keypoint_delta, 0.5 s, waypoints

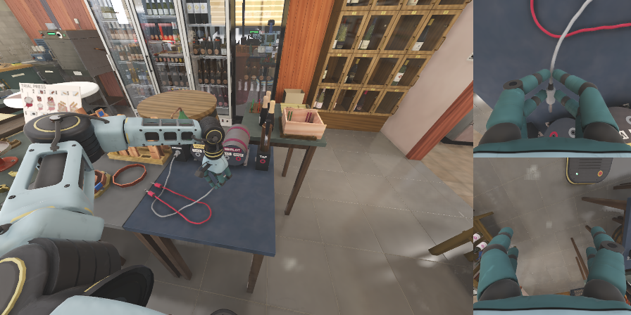R 491 197 37, 0 100 0, -89 0 45, 112, tips 19 -66 131, 19 66 131, -19 66 131, -19 -66 131. L -74 457 399, 0 100 0, -86 0 50, 2, tips 19 8 131, 19 -10 131, -19 -15 130, -19 10 130. Base. Head 27 40. Camera 530, 0 64 76, 100 0 0

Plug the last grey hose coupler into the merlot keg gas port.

R500500500500500500500500500 L512507561502500493499500509t500474484i500537474m500533479r500467478 B500500500
